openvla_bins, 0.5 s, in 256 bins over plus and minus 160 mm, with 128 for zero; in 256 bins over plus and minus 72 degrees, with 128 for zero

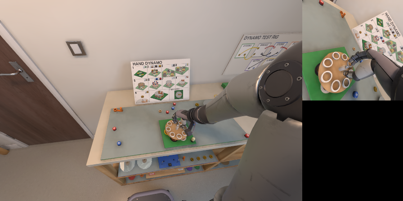R 144 123 534, 0 72 69, -53 -59 61, 27, tips 13 20 104, 20 59 105, 5 59 105, -8 34 55. Base. Camera 544, 0 -72 -69

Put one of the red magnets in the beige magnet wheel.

119 85 192 128 125 125 88 128 128 128 128 128 128 128 128 128 128 128 128 128 128 128
